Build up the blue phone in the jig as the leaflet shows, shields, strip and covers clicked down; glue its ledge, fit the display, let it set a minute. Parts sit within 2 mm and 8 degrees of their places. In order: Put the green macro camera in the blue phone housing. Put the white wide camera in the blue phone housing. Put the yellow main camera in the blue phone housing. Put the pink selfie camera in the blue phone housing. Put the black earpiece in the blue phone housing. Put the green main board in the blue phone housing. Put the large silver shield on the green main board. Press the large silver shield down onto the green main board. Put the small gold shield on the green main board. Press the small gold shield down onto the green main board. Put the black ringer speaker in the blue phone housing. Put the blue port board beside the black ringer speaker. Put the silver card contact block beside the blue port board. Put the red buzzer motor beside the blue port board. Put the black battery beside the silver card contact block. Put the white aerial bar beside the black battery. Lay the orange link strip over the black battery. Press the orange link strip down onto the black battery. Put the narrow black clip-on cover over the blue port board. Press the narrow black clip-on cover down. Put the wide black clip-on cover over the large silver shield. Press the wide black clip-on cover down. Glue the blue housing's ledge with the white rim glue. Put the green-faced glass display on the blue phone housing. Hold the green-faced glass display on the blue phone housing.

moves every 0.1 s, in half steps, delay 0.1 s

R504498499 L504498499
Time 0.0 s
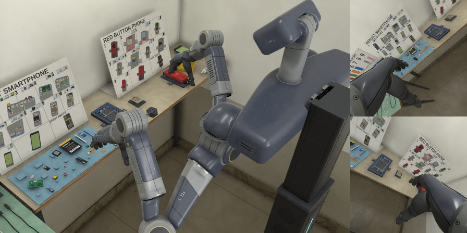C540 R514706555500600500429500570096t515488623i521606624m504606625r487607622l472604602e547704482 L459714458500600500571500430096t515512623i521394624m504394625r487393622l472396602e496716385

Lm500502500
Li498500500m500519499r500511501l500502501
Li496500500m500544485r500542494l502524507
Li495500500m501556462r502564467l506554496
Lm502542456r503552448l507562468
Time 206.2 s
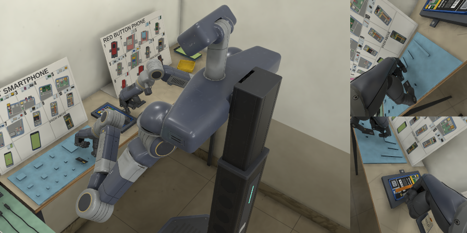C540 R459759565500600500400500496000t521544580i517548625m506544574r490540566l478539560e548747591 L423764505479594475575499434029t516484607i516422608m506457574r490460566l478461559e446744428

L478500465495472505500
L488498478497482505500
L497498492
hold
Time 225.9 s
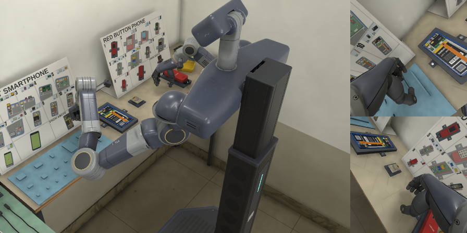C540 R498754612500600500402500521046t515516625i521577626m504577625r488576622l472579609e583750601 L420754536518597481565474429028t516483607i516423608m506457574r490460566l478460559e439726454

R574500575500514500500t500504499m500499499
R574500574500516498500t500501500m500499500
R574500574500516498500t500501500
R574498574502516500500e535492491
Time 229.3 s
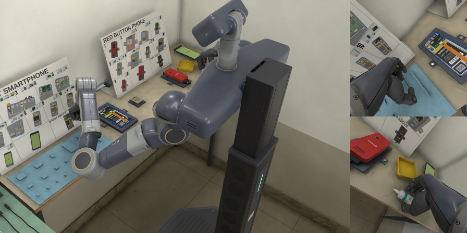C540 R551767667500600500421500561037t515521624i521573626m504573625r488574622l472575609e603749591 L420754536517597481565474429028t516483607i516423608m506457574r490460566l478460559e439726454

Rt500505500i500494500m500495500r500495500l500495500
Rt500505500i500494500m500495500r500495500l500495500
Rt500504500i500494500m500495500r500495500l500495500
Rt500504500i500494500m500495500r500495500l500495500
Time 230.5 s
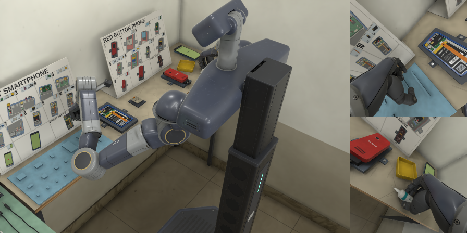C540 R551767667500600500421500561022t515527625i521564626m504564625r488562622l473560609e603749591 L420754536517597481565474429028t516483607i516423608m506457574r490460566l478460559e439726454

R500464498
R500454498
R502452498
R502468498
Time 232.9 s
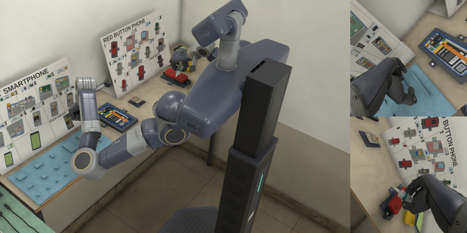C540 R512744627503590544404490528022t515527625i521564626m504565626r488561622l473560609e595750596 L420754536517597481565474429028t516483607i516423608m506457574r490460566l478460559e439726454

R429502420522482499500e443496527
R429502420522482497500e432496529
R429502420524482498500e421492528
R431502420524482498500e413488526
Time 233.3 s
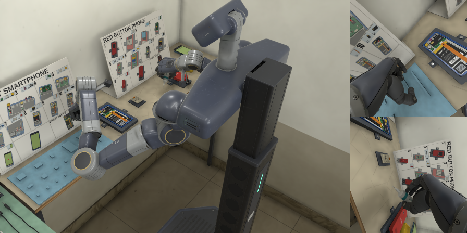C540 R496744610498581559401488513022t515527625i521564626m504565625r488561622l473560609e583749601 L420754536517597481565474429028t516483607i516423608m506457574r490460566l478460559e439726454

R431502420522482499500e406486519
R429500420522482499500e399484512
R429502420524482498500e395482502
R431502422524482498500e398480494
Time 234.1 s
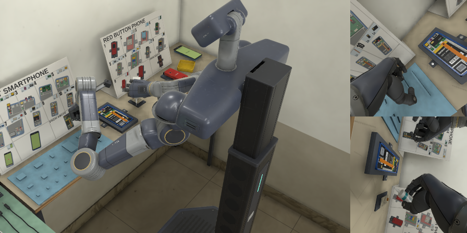C540 R464744577481556581402493482022t515527625i521564626m504565625r488561622l473560609e541742603 L420754536517597481565474429028t516483607i516423608m506457574r490460566l478460559e439726454

R431504422524482498500
R434510425524480498500e431474458
R439518431522482501500e443478460
R453526447516484501500e467490469
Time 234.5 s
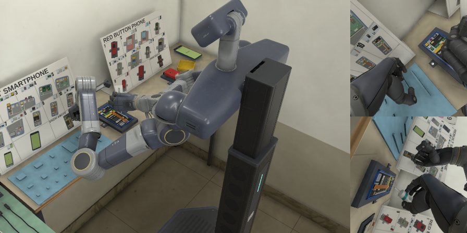C540 R449745560471541586405499469022t515527625i521564626m504565625r488561622l473560609e523737594 L420754535518597481565474429028t516483607i516423608m506457574r490460566l478460559e439726454

R472530466510488502500e487500482
R490526485505492503500
R500516498
R502508502
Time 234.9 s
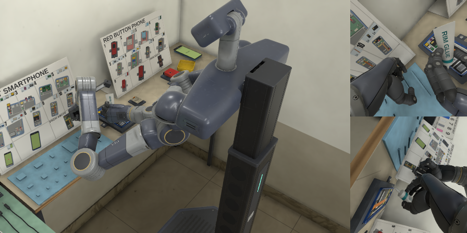C540 R442751554464534587408500462022t515527625i521564626m504565625r488561622l473560609e519736589 L420754535518597481565474429028t516483607i516423608m506457574r490460566l478460559e439726454

R502502502500500500500
hold
hold
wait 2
R505498503
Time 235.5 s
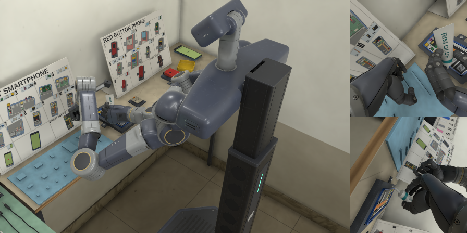C540 R442752554464534587408500462022t515527625i521564626m504565625r488561622l473560609e519737589 L420754535518597481565474429028t516483607i516423608m506457574r490460566l478460559e439726454

hold
R504498501
hold
hold
R506502513
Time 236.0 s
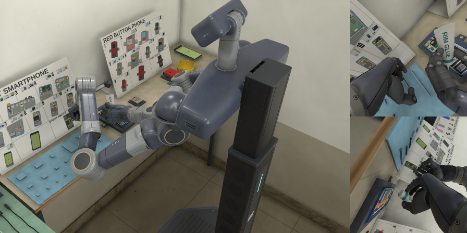C540 R443751554464534587408500462022t515527625i521564626m504565625r488561622l473560609e519737589 L420754535518597481565474429028t516483607i516423608m506457574r490460566l478460559e439726454

R510506523
R509508519
R502506510
R480502517
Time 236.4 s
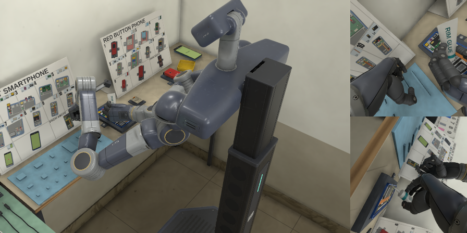C540 R444753558464534587408500462022t515527625i521564626m504565625r488561622l473560609e522738592 L420754536518597481565474429028t516483607i516423608m506457574r490460566l478460559e439726454

R459498533
R450498540
R452500540500500500500e494480511
R452498540
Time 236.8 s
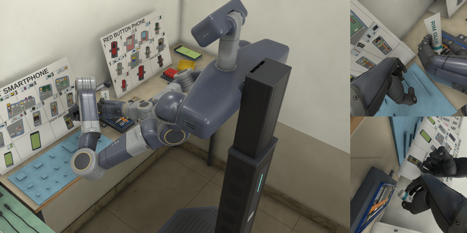C540 R433753566465534587407500462022t515527625i521564626m504565625r488561622l473560609e521735594 L420754536518597481565474429028t516483607i516423608m506457574r490460566l478460559e439726454

R452496540
R452498540
R454498540
R472498527t502507498m500498499r500499500
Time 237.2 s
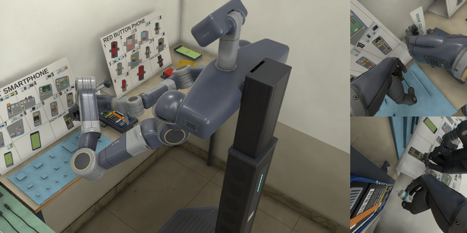C540 R423753573465534587407500462022t515527625i521564626m504565625r488561622l473560609e520732594 L420754535518597481565474429028t516483607i516423608m506457574r490460566l478460559e439726454

R490498516
R500498510
R506498513
R523498529e522500525
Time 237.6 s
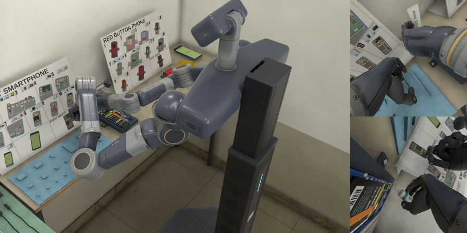C540 R420753577464534587407500462022t516527624i521564626m504564625r488560622l473560609e520731595 L420754535518597481565474429028t516483607i516423608m506457574r490460566l478460559e439726454

R537500545e538502539
R542498552t499507499r500499499e547504541
R542498548
R529498532
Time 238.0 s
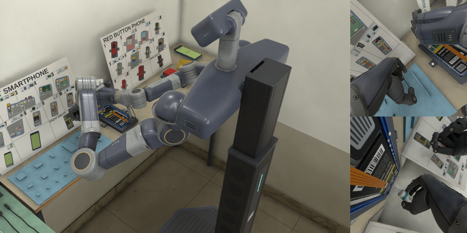C540 R427753586464534587408500462022t516527624i521564626m504564625r488559621l473560609e527732602 L420754536518597481565474429028t516483607i516423608m506457574r490460566l478460559e439726454

R518498513
R512500502
R516500496
R531498481
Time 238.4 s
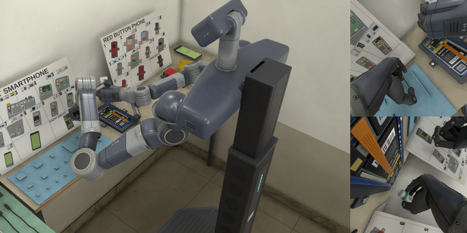C540 R431753589464534587408500462022t516527625i521564626m504564625r488559621l473560609e533733605 L420754536518597481565474429028t516483607i516423608m506457574r490460566l478460559e439726454

R547498466
R553498461e510512496
R554498459
R554498459
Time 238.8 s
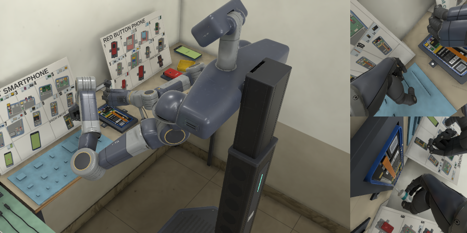C540 R441753582464534587408500462022t516527625i521564626m504564625r488559621l473560609e535735605 L420754536518597481565474429028t516483607i516423608m506457574r490460566l478460559e439726454

R554500459
R553500461
R552500459e500512490
R554498459
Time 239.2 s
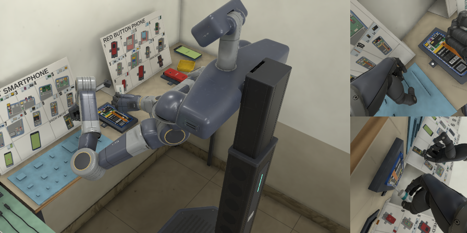C540 R452753573464534587408500462022t516527625i521564626m504564625r488559621l473560609e538740603 L420754536518597481565474429028t516483607i516423608m506457574r490460566l478460559e439726454

R551498462
R534500472
R516500483
R504500489
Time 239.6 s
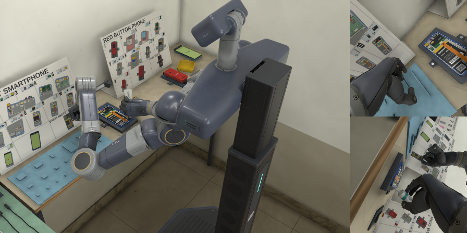C540 R461753566464534587408500462022t516527625i521564626m504564625r488559621l473560609e538742601 L420754536518597481565474429028t516483607i516423608m506457574r490460566l478460559e439726454

R498498488
R484498472
R469498456
R461500447e447496456
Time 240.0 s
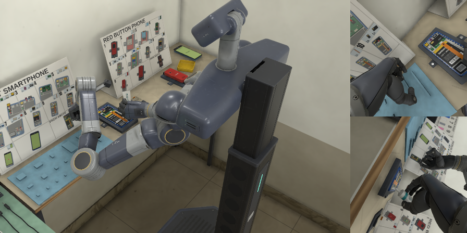C540 R458753562464534587407500462022t516527625i521564626m504564625r488559621l473560609e534743598 L420754536517597481565474429028t516483607i516423608m506457574r490460566l478460559e439726454

R464500449e449492459
R475498467
R488498488
R494498499
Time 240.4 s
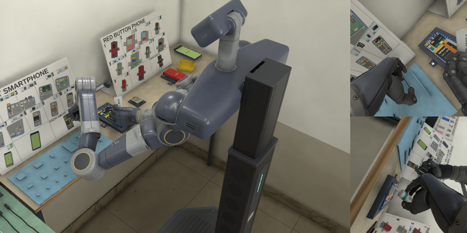C540 R451753553465534587407500462022t516527625i521564626m504564625r488559621l473560609e524742589 L420754535518597481565474429028t516483607i516423608m506457574r490460566l478460559e439726454

R491498505
R473498518
R460500530
R473498524
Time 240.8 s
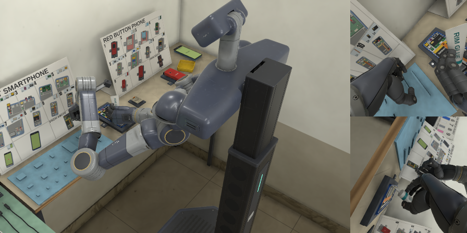C540 R446753555465534587407500462022t515527625i521564626m504564625r488559621l473560609e524741589 L420754535517597481565474429028t516483607i516423608m506457574r490460566l478460559e439726454

R493498509
hold
hold
hold
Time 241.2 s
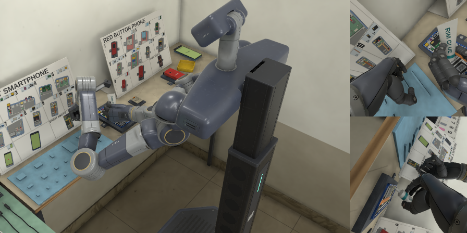C540 R444753558464534587407500462022t515527625i521564626m504564625r488559621l473560609e524741590 L420754535518597481565474429028t516483607i516423608m506457574r490460566l478460559e439726454

hold
R502500500
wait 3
R502490500
R504480501
R516468512496504499500
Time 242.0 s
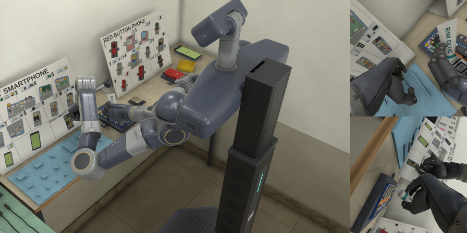C540 R443752557464534587408500462022t515527625i521564626m504564625r488559621l473560609e524740590 L420754536518597481565474429028t516483607i516423608m506457574r490460566l478460559e439726454

R529462528490510498500
R546462550483514497500e524498527
R563470565478518499500t499507498m500499500r500501500e544506536
R570480574476520502500e560516537
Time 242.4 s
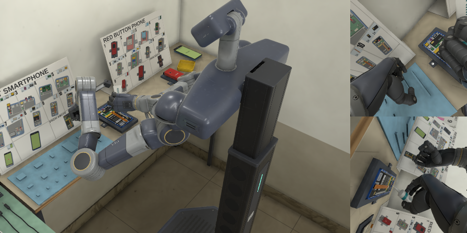C540 R451745565472543586405498469022t515527625i521564626m504564625r488559621l473560609e526740594 L420754535518597481565474429028t516483607i516423608m506457574r490460566l478460559e439726454

R575492577478520501500
R575496577478518501500
R574496575478518501500
R574496575478520501500e588520517
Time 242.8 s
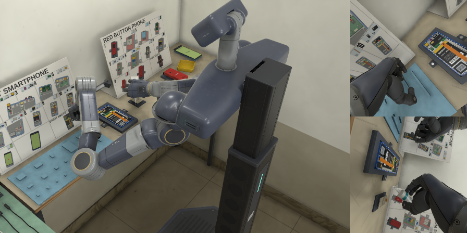C540 R467744582482558580402493483022t514527624i521564626m504565626r488560621l473560609e542745601 L420754536518597481565474429028t516483607i516423608m506457574r490460566l478460559e439726454

R574496575476520502500e589516513
R573496578476518502500
R573496578478518501500
R575496577478518501500
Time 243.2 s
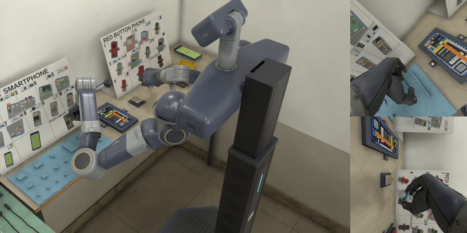C540 R483744598492571570401490499022t514527624i521564626m504565626r488560621l473560609e563749603 L420754536518597481565474429028t516483607i516423608m506457574r490460566l478460559e439726454

R575498577478518501500
R575498577478520501500e572506481
R575496577478520501500t501507499
R573496578476518502500
